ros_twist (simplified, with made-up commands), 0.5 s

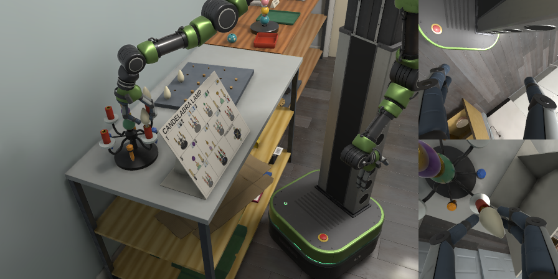R 767 -249 1018, -28 10 -95, -90 33 30, 32, tips 0 -25 145, 12 24 146, -12 23 147. L 20 222 665, -39 0 -92, -92 0 39, 126, tips 0 75 145, 12 -74 147, -12 -74 147. Base. Camera 1130 872 1810, -38 -68 -62, -84 53 -7

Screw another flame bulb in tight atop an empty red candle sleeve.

right_twist: {linear: {x: -0.007, y: -0.004, z: -0.002}, angular: {x: -0.01, y: 0.01, z: -2.05}}
right_gripper: {position: 0.013}
right_thumb: {thumb_x: 0.000, thumb_y: 0.019, thumb_z: -0.007}
right_index: {index_x: 0.000, index_y: -0.014, index_z: -0.004}
right_middle: {middle_x: 0.000, middle_y: -0.014, middle_z: -0.005}
left_twist: {linear: {x: 0.000, y: 0.000, z: 0.000}, angular: {x: 0.00, y: 0.00, z: 0.00}}
left_gripper: {position: 0.126}
left_thumb: {thumb_x: 0.000, thumb_y: 0.000, thumb_z: 0.000}
left_index: {index_x: 0.000, index_y: 0.000, index_z: 0.000}
left_middle: {middle_x: 0.000, middle_y: 0.000, middle_z: 0.000}
cmd_vel: {linear: {x: 0.000, y: 0.000}, angular: {z: 0.000}}
